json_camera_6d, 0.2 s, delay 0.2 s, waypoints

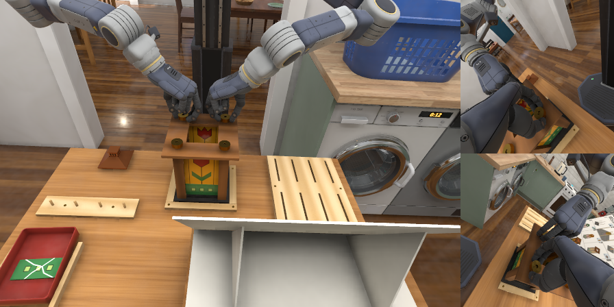R -124 -102 689, -6 75 66, 99 13 -6, 19, tips 15 30 124, 23 64 124, 6 64 124, -10 43 56, -22 42 51. L -12 -97 691, -6 75 66, 95 24 -19, 19, tips 16 -30 124, 24 -64 125, 6 -64 124, -10 -43 56, -22 -42 51. Base. Camera 577, 6 -74 -67
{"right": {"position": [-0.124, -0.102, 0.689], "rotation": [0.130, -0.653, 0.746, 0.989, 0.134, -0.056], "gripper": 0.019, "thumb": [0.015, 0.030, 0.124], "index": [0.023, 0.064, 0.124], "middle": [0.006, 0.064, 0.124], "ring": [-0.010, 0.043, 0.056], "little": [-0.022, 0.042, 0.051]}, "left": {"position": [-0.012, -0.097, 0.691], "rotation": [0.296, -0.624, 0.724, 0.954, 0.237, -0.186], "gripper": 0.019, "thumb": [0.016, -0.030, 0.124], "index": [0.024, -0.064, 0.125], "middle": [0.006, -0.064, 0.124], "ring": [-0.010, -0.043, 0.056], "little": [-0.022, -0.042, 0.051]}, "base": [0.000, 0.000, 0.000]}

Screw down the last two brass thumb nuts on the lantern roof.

{"right": {"position": [-0.123, -0.101, 0.689], "rotation": [0.779, -0.384, 0.496, 0.625, 0.550, -0.554], "gripper": 0.005, "thumb": [0.018, 0.048, 0.118], "index": [0.022, 0.057, 0.123], "middle": [0.006, 0.058, 0.122], "ring": [-0.011, 0.043, 0.056], "little": [-0.022, 0.042, 0.051]}, "left": {"position": [-0.012, -0.097, 0.693], "rotation": [0.877, -0.284, 0.388, 0.478, 0.605, -0.637], "gripper": 0.004, "thumb": [0.017, -0.048, 0.117], "index": [0.022, -0.056, 0.123], "middle": [0.005, -0.058, 0.122], "ring": [-0.010, -0.043, 0.055], "little": [-0.021, -0.042, 0.051]}, "base": [0.001, 0.001, 0.000]}
